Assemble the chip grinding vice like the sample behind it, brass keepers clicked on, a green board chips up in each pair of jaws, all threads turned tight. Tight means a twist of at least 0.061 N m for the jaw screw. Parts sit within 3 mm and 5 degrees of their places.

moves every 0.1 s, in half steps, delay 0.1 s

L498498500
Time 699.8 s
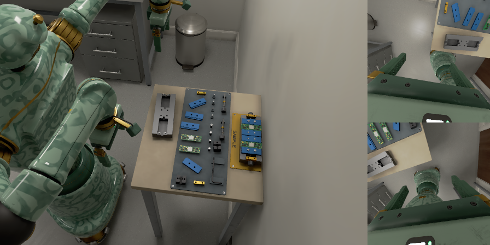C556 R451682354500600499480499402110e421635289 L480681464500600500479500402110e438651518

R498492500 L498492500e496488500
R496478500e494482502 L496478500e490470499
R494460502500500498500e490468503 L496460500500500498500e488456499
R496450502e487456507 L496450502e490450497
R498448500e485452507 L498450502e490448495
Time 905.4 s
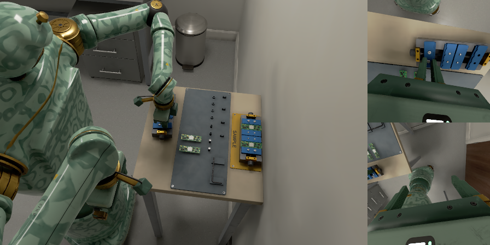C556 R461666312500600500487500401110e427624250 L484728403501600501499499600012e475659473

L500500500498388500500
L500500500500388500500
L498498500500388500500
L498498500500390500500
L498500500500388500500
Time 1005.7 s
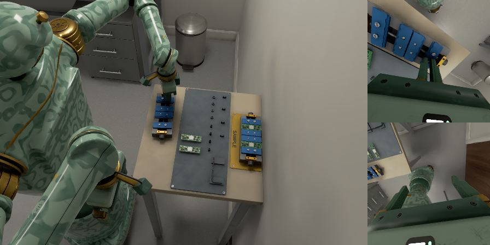C556 R461666312500600500487500401110e427624250 L485729433501600500499500600007e454656497

L498500500500616500500
L498500500500616500500
L498500500500614500500
L498500498500608500500
L498500498500600500500e500502500
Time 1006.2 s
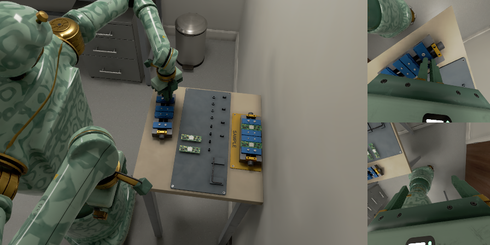C556 R461666312500600500487500401110e427624250 L485729433501600499588499548007e453658497

L498500498500578500500
L498500498500552500510
L498500500500528500505
L498500500500510500500
hold
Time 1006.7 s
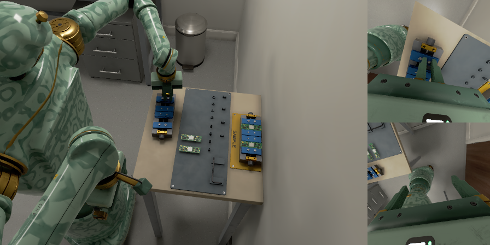C556 R461666312500600500487500401110e427624250 L485729433501600500600499505012e453659497

L500498500500494500500
L500496500500470500500
L500494500500442500500
L500496500498416500500
L500498500498396500500e502488498
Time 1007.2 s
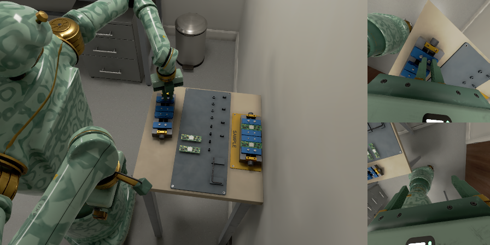C556 R461666312500600500487500401110e427624250 L485728433501600499590500544012e453658497

L500498500500390500500
L500498500500388500500
L498500500500386500500
L498500500500388500500
L500498500498388500500
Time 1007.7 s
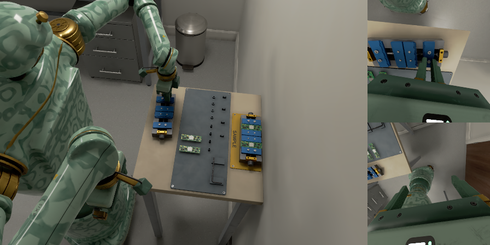C556 R461666312500600500487500401110e427624250 L485728433501600500505500600012e454656497

L500498500498388500500e503490496
L498500502500390500500
L500500500500388500500
L500500500500386500500
L500498500500386500500
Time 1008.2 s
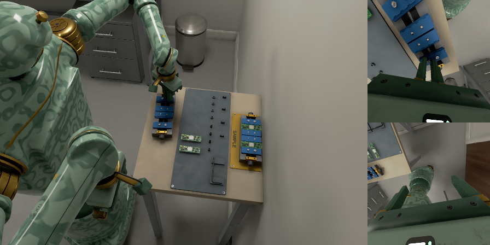C556 R461666312500600500487500401110e427624250 L486728433501600500415501552012e454654496

L498498500498390500500e502486498
L498500500498388500500
L500500500498388502500
L500498500500388502500
L498498502500390500500
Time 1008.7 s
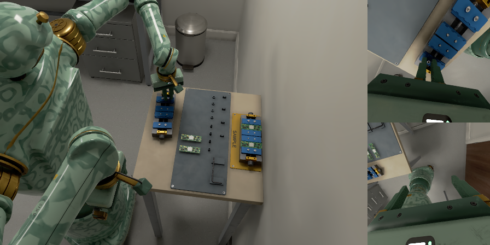C556 R461666312500600500487500401110e427624250 L486728433500600500413500450012e455652496

L498500502500390500500
L500500500498388500500e500488500
L500498498498388500500
L500498500500388500500
L498500500500388502500
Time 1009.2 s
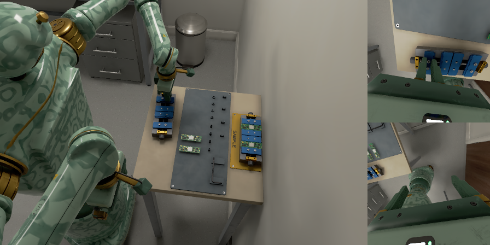C556 R461666312500600500487500401110e427624250 L486728434501600500501500400012e455649495

L500500500498388500500
L500500500498388500500
L498498500498388500500e503486494
L498498500500396500500
L500498500500436500500
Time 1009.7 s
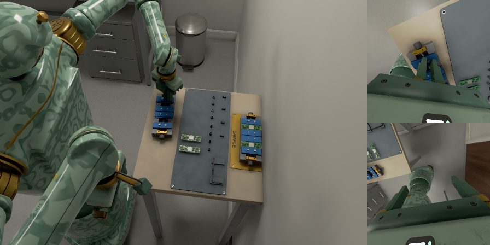C556 R461666312500600500487500401110e427624250 L485728434501600500587499451012e456647495

L500500500
hold
L498500500500500500500
L498498500
L500498500
hold
L500502500
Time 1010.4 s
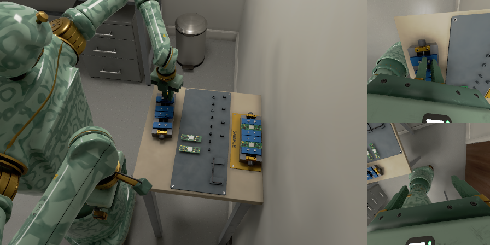C556 R461666312500600500487500401110e427624250 L486728434501600500592499460012e456647495

hold
L500502500
L500500502500500500488
L500500502
hold
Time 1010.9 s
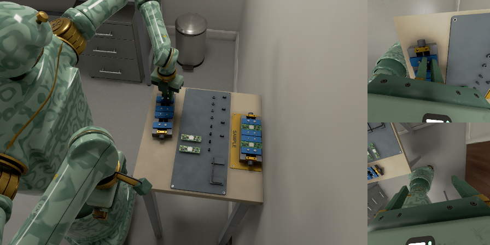C556 R461666312500600500487500401110e427624250 L486728434501600499591499460006e456647495

hold
L500500500500506500500
L500500500500542500500
L498500500500582500500
L498500500500604500500
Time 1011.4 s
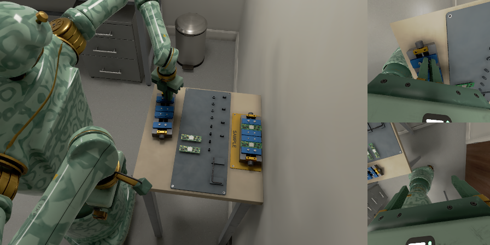C556 R461666312500600500487500401110e427624250 L486728434500600499574499433006e455648495

L500500500502612500500
L500500500502614500500
L500500500500614500500
L500500500500616500500e500506500
L500500500502616498500
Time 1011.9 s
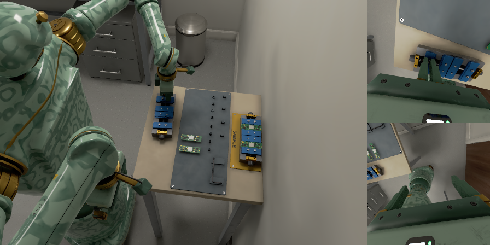C556 R461666312500600500487500401110e427624250 L486729434500600499475499403006e455651496

L500500500502616498500
L500500500500614500500
L500500500500616500500
L500500500500618498500e498504502
L500500500500616498500
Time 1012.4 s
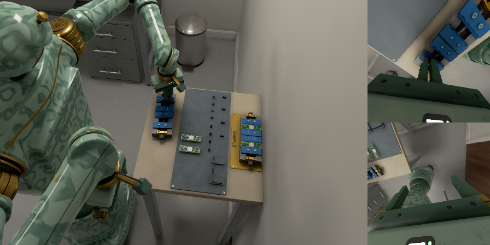C556 R461666312500600500487500401110e427624250 L486729434500600500402500479006e455653496

L500500500500616498500
L500500500502618498500
L500500500502616498500
L500500500500614500500
L500500500500616500500e498504502
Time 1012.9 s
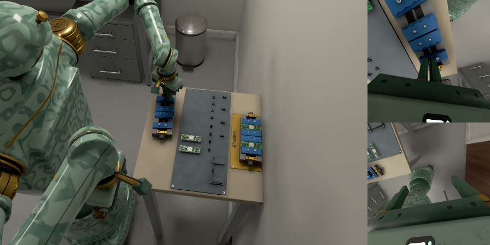C556 R461666312500600500487500401110e427624250 L486729433501600500438500578006e454655497

L500500500500616498500
L500500500500616498500
L500500500500616500500
L500500500500616500500
L500500500500616498500e500502498
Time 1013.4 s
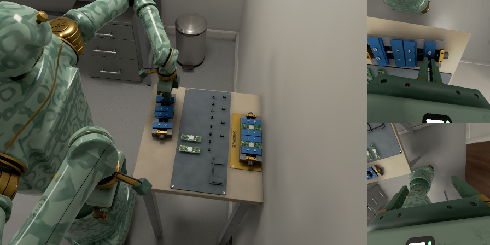C556 R461666312500600500487500401110e427624250 L486729433500600499543501590006e453657497

L498500500500614498500
L498500500500610500500
L498500500502600500500
L498500500500578500500
L498500500500552500510
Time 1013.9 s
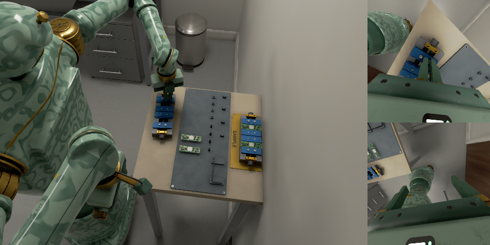C556 R461666312500600500487500401110e427624250 L486729433500600499598500518006e453658497

L498500500500528500506
L500500500500504500500
L500496500500472500500
L500492500500442500500
L500494500500416500500
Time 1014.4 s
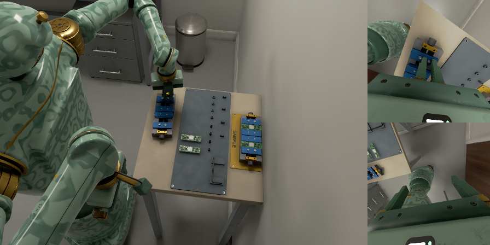C556 R461666312500600500487500401110e427624250 L486728433500600499596500528012e453658497

L500498500498396500500e503490496
L500500500498390500500
L498500500500390500500
L498498500500388500500
L500498500500388500500
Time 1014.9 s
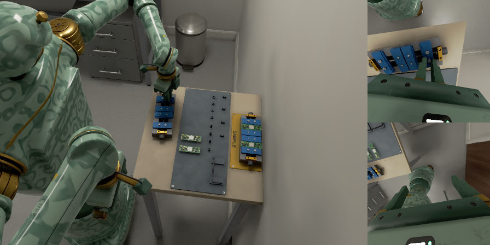C556 R461666312500600500487500401110e427624250 L486728433501600499526500597012e453656497

L500500500500388500500e504488499
L500500500500388500500
L500498500500388500500
L498498500498388500500
L498500502498388500500
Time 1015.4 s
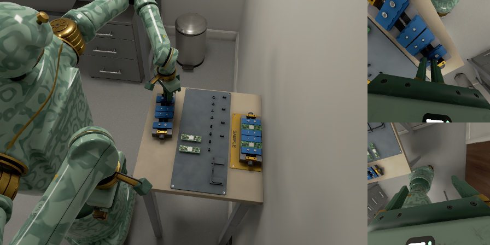C556 R461666312500600500487500401110e427624250 L486728433501600500428501570012e454654497

L500500502500388500500e502490498
L500498500500388500500
L500498500500388500500
L498500500498388502500e502488498
L500500500498388500500
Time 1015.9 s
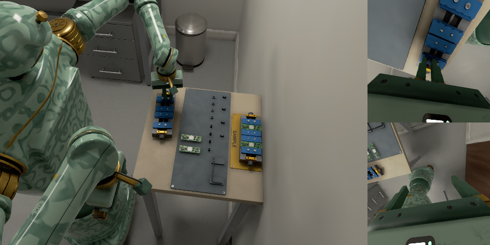C556 R461666312500600500487500401110e427624250 L486728434501600500405501470012e455652496

L500498500500388500500
L498498500500388500500
L498500500498388500500
L500500500498388500500
L500498500498388502500e503486496
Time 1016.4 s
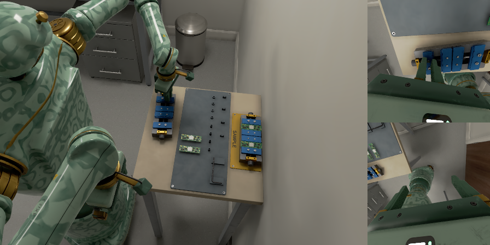C556 R461666312500600500487500401110e427624250 L486728434501600500480500402012e455650496

L498498500498390502500
L500500500500388500500
L500500500500388500500
L500500500500388500500
L498498500498394500500
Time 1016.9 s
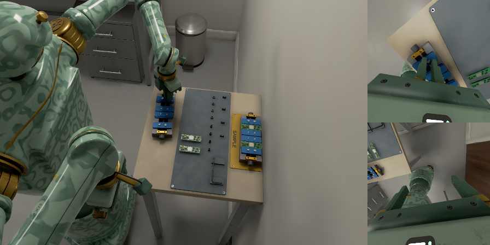C556 R461666312500600500487500401110e427624250 L486728434500600500576500436012e456648495

L498498500498436500500
hold
hold
L500500500500500500500
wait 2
L498502500
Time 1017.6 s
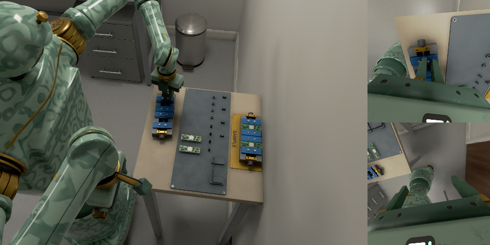C556 R461666312500600500487500401110e427624250 L486728434500600499592499460012e455647495

L498504502502500500500
hold
L500502500500500500488
hold
hold
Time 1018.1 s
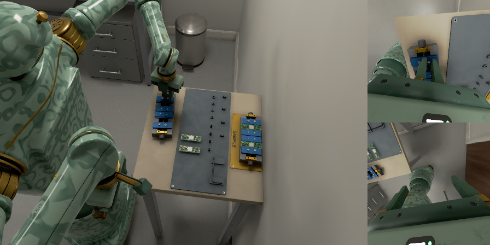C556 R461666312500600500487500401110e427624250 L486729434500600500592500460007e456647495

hold
L500500500500506500500e503496496
L500500500500542500500e503498496
L498500500500582500500
L498500500500604498500
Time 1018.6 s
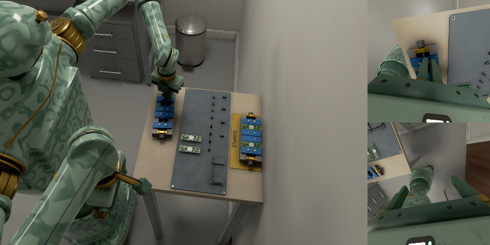C556 R461666312500600500487500401110e427624250 L486729434500600500580500440007e456648495

L500500500500612498500
L500500500502616500500
L500500500502614500500
L500500500500614500500
L500500500500616498500e498506502
